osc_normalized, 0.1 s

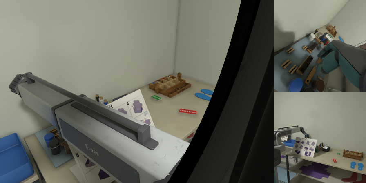R 814 -43 184, 0 -5 -100, 13 -99 5, 23, tips 13 28 122, 21 65 122, 4 68 123, -9 31 79, -18 32 71. Base. Camera -16 181 675, 65 -61 -46, -69 -72 -2

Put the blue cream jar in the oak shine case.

[-0.002, 0.017, -0.009, 0.000, 0.000, 0.000, 0.48, 0.006, -0.012, 0.005, 0.006, 0.004, 0.003, 0.006, 0.003, 0.000, 0.000, 0.000, 0.000, 0.000, 0.000, 0.000, 0.000, 0.000, 0.000]
